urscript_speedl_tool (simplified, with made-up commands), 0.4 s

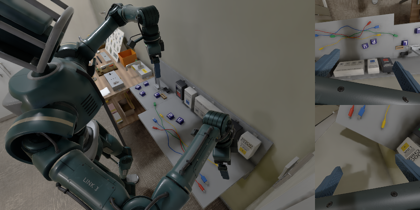R 187 567 262, 28 96 -8, 29 -1 96, 110. L -51 385 618, 0 100 0, -20 0 98, 110. Base. Camera 821, -8 71 70, 99 11 0

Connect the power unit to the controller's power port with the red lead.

right: speedl(in_tool([0.020, 0.000, 0.019, 0.03, -0.02, 0.08]), a=5)
right: rq_move(88)
left: speedl(in_tool([0.001, -0.001, 0.017, 0.01, -0.02, -0.13]), a=5)
left: rq_move(91)
set_base([0.000, 0.000, 0.000])
